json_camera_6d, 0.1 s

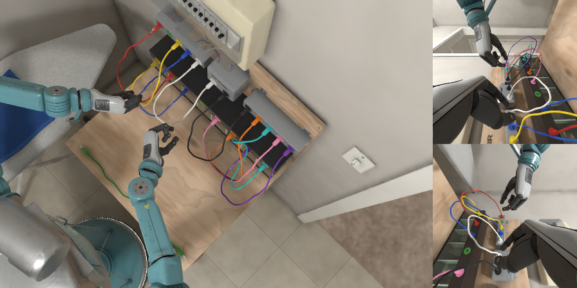R -128 -28 1236, 59 -33 74, -39 -92 -9, 7, tips 15 32 124, 16 62 125, 7 44 74. L -245 -146 1266, 52 -42 74, -84 -37 39, 7, tips 15 -31 124, 16 -62 125, 7 -44 75. Base. Camera 1486, 0 -24 -97
{"right": {"position": [-0.128, -0.028, 1.236], "rotation": [-0.701, 0.239, 0.672, -0.394, -0.915, -0.086], "gripper": 0.007, "thumb": [0.015, 0.032, 0.124], "index": [0.016, 0.062, 0.125], "middle": [0.007, 0.044, 0.074]}, "left": {"position": [-0.245, -0.146, 1.266], "rotation": [-0.113, 0.831, 0.544, -0.844, -0.369, 0.388], "gripper": 0.007, "thumb": [0.015, -0.031, 0.124], "index": [0.016, -0.062, 0.125], "middle": [0.007, -0.044, 0.075]}, "base": [0.000, 0.000, 0.000]}

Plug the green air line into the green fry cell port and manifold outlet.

{"right": {"position": [-0.141, 0.003, 1.243], "rotation": [-0.705, 0.173, 0.688, -0.277, -0.960, -0.042], "gripper": 0.007, "thumb": [0.015, 0.032, 0.124], "index": [0.015, 0.063, 0.125], "middle": [0.007, 0.044, 0.074]}, "left": {"position": [-0.271, -0.124, 1.276], "rotation": [-0.040, 0.846, 0.532, -0.907, -0.253, 0.335], "gripper": 0.008, "thumb": [0.015, -0.031, 0.124], "index": [0.015, -0.063, 0.125], "middle": [0.007, -0.044, 0.074]}, "base": [0.000, 0.000, 0.000]}
